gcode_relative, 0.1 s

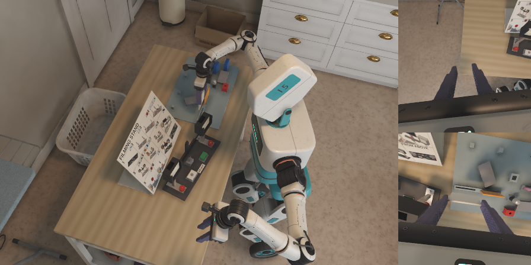R 341 -375 187, 0 0 -100, -39 -92 -1, 85. L 429 428 381, 43 -8 -90, -20 -98 -1, 39. Base. Camera 507 923 1780, -7 -56 -83, -100 10 2

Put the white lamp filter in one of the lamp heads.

T1 G91 G1 X0.3 Y12.2 Z23.6 A0.0 B0.1 C-0.9 S75.8
